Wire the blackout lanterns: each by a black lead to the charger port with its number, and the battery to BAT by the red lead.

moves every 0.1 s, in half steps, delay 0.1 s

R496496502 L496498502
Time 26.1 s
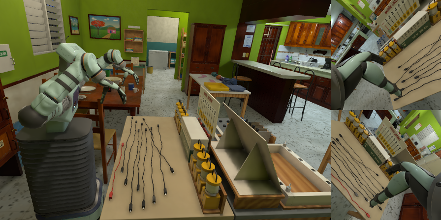C521 R443573452500600500597500524081t513490603i518589604m503589605e379577409 L444577556500600500403500476081t513510603i518411604m503410605e393544620

R496490502 L496490502e494488496
R494476500500500498500e496480500 L494476500500500498500e480462494
R492460500e492464498 L492460500e472442490
R490450500e490448500 L492446500e470434488
R492446502e492444502 L494444502e476438488
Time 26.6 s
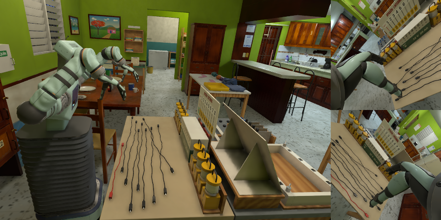C521 R443565452501600500597499524081t513490603i518589604m503589605e378569409 L443569556501600500403501476081t513510603i518411604m503410605e387533618

R496450502e492444500 L496452504e482446490
R500454502e488446500 L500458504e486450490
R502458502e490448500 L502460502e488454490
R500458502e490450500 L500460502e488456490
R498462504e492454500 L498462502e490460492
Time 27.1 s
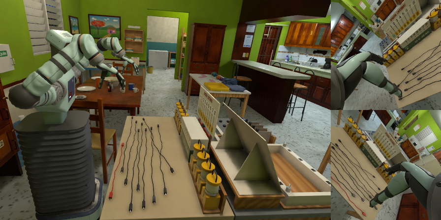C521 R443552452500600500597500524081t513490603i518589604m503589605e375554409 L444556556500600500403500476081t513510603i518411604m503410605e382518616

R498466502e494458500 L498466502e492462492
R498472502500500500500e494464498 L500474502e496464494
R500488502e496480498 Le498476496
L500498504
hold
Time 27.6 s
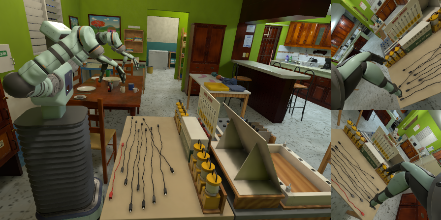C521 R443549452500600500597500524081t513490603i518589604m503589605e374547408 L444553556500600500403500476081t513510603i518411604m503410605e381511615

L498496502
L496494502500500500500
hold
L494498502500502502500
L494508500500506504500
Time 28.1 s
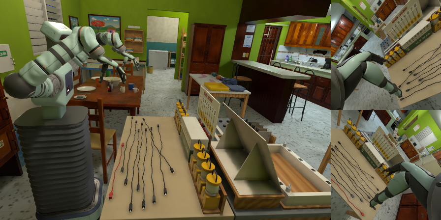C521 R443549452500600500597500524081t513490603i518589604m503589605e374547408 L444553557499600500403499477081t513510603i518411604m503410605e381511615

L494518502498512506500
L494530502498520510500e522538524
L492540504498528512500e528554532
L490548506496534514500e527564540
L486552510494538514500e527576544
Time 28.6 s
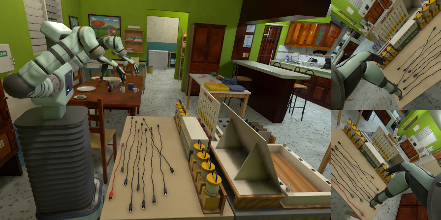C521 R444549452500600500597500524081t513490603i518589604m503589605e374547408 L442564557488599500401488502081t513510603i518411604m503410605e386522622

L484554514490540512500e523588550
L484556520488544508500e517598552
Re500500500 L484556530488546504500e507612558
L485556542486544500500e493620562
L485556552484542494500e479624560
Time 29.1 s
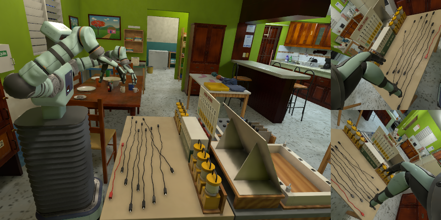C521 R444548452500600500597500524081t513490603i518589604m503589605e374547408 L439579563483598496409486540081t513510603i518411604m503410605e388550637

L485556564486538488500e465628556
L483556576490532482500e449624553
L481556586492528478500e433618549
L477558594496522476500e421610543
L473560602504516474500e410598537
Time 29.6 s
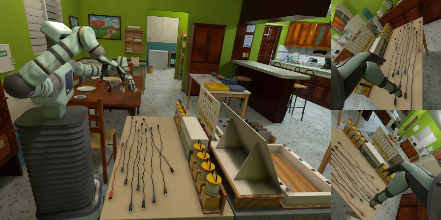C521 R443549452500600500597500524081t513490603i518589604m503589605e374547408 L435594585499599489425507565081t513510603i518411604m503410605e372584652

L467558606510512474500e402584531
L461554607516510476500e398570525
L455552603522508478500e398554519
L451546597524506480500e402542513
L449538589526504484500e408530509
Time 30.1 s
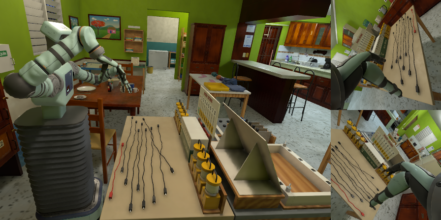C521 R443548452500600500597500524081t513490603i518589604m503589605e374547408 L425609614523597503434513573081t513510603i518411604m503410605e343602659

L451532579528502488500e418518507
L455524569526502492500e428510503
L459518557522504494500
L467512542520504496500
L474508528514502498500
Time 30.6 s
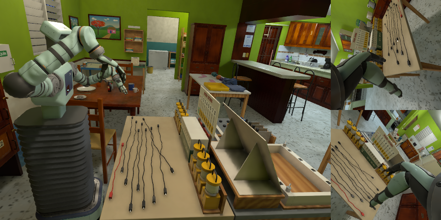C521 R443548452500600500597500524081t513490603i518589604m503589605e374547408 L414616632532592523437503577081t513510603i518411604m503410605e324605660

L484504516508500500500
L494500508504500500500
hold
hold
hold
hold
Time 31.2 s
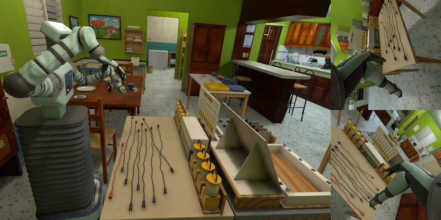C521 R443548452500600500597500524081t513490603i518589604m503589605e374547408 L412617635533591527437500578081t513510603i518411604m503410605e321605660

hold
L496494498
L494494498
L496496500
hold
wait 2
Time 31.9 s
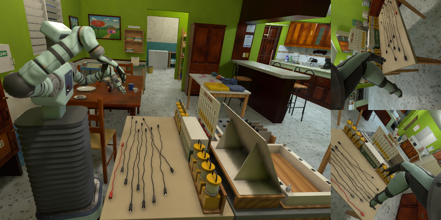C521 R443548452500600500597500524081t513490603i518589604m503589605e374547408 L412616634533591526437500578081t513510603i518411604m503410605e321605660

R500506496498498500500
R508536488494490500500
R518582480488476500500e508564488
R524626482484460498500
R526662502480444494500
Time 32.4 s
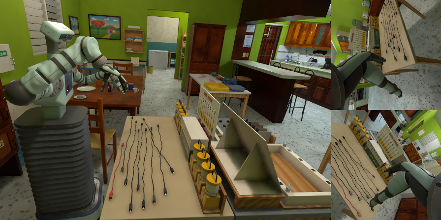C521 R447566449501600492591502541081t513490603i518589604m503590605e375560406 L412616635533591526437500578081t513510603i518411604m503410605e321605660

R522682536478428490500e516640508
R513676578480418484500e522646526
R502654614484416476500e521640542
R492618632490420472500e519622550
R484580624496432472500e517596550
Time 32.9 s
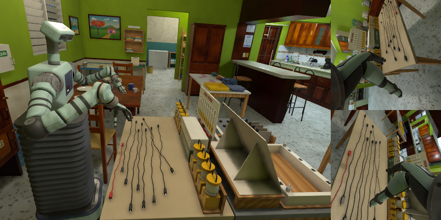C521 R452610471528595484541503591081t513490603i518589604m503590605e380596414 L412616634533591527437500578081t513510603i518411604m503410605e321605660

R483546594500452478500
R489518548500476486500
R496502514
R498498500502498500500
hold
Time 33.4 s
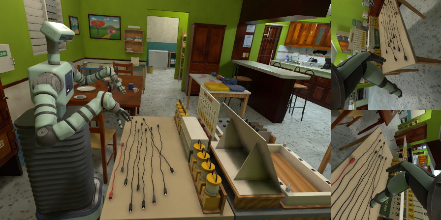C521 R450617485542591492519500598081t513490603i518589604m503590605e382605419 L412616635533591526437500578081t513510603i518411604m503410605e321605660

hold
B502498499
B510493494
B521485488
B531477483
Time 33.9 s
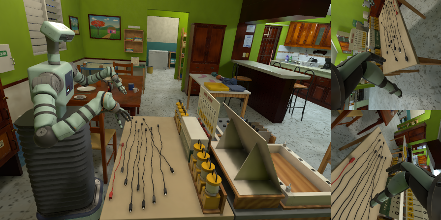C521 R452615481542590491521500598081t513490603i518589604m503590605e385605416 L417616632534590525438501579081t513510603i518411604m503410605e329605658

B539471478
B545467475
B547465474
B546466474
B542469476
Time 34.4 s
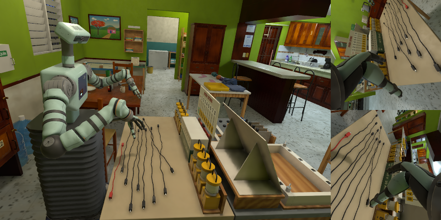C521 R477617456540591488530500596081t513490603i518589604m503590605e401605400 L456617610535591523446500584081t513510603i518411604m503410605e367605646

B535474480
B526481485
B515489492
hold
hold
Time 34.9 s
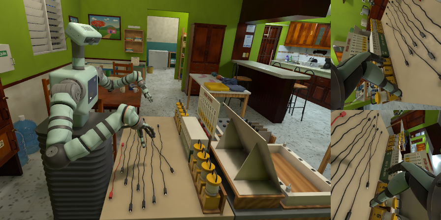C521 R486617443539591486534500594081t513490603i518589604m503590605e408605390 L472616598536591521450500587081t513510603i518411604m503410605e385605638

hold
hold
hold
hold
hold
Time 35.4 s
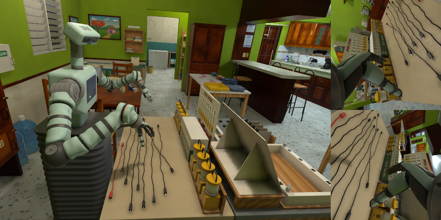C521 R486617444539591486534500594081t513490603i518589604m503590605e408605391 L472616598536591521450500587081t513510603i518411604m503410605e386605638

R494496501
hold
hold
E506507
E522528
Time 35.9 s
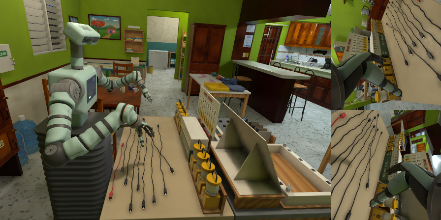C521 R485617444540591486534500594081t513490603i518589604m503590605e408605391 L471616599537591521450500587081t513510603i518411604m503410605e386605638

E543553
E556568
E551562
hold
hold
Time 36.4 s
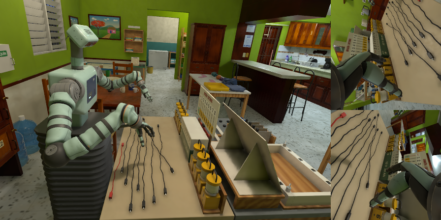C521 R486617444540591486534500594081t513490603i518589604m503590605e408605391 L471616599537591521450500587081t513510603i518411604m503410605e386605638

hold
hold
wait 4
Li499500500m500511500
Li497500500m500533492
Li496500500m501548473
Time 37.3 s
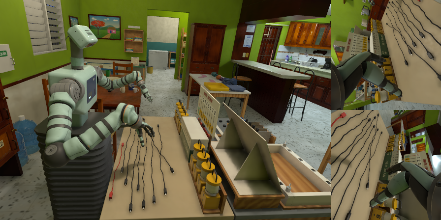C521 R486617444540591486534500594081t513490603i518589604m503590605e408605391 L471616599537591521450500587081t513510603i517411604m503416605e386605638

Li496500500m502541461
Lm502522465
hold
hold
hold
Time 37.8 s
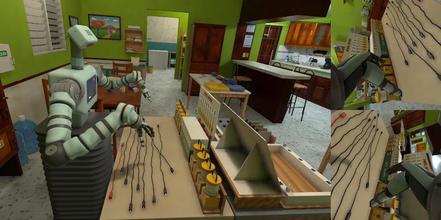C521 R486617444540591486534500594081t513490603i518589604m503590605e408605391 L471616599537591521450500587060t513511603i513412604m505463564e386605638

Lm500500499
Ri499500500m500489500
Ri497500500m500467492
Ri496500500m501452473
Ri496500500m502459461
Rm502478465
